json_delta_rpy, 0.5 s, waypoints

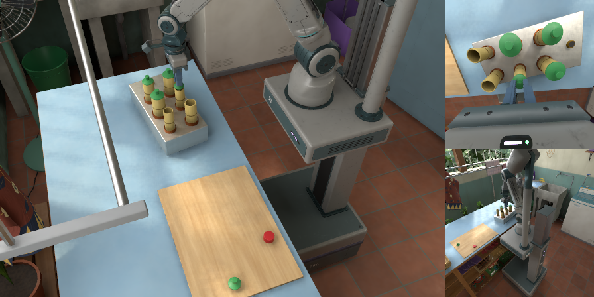R 467 -169 995, -1 1 -100, 0 -100 -1, 14. Base. Camera 712 947 1896, -23 -63 -74, -94 34 0

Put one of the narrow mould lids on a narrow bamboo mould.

{"arm": {"position": {"x": 0.1, "y": -0.3, "z": -11.3}, "grip": 0.26}}
